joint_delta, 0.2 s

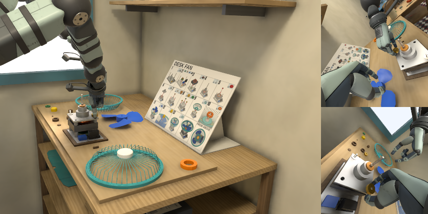R joints 123 9 40 103 8 -5 -58, 478 36 99, 0 0 -100, 42 91 0, 16, tips 10 19 104, 13 60 106, 6 36 55, -8 33 50. L joints 139 8 -9 98 -38 -22 -52, 532 164 163, 0 0 -100, -49 87 0, 14, tips 13 -21 105, 13 -58 106, 5 -37 62, -8 -34 55. Torso joints 702. Base. Camera 124 -1003 469, 50 81 -30, 86 -51 4

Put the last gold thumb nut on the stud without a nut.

R476492471415420327328501t501499501i500499500m500500505r500500503 L500500500500500500500499t500500500i500500500m500500500r500500499 B500500500
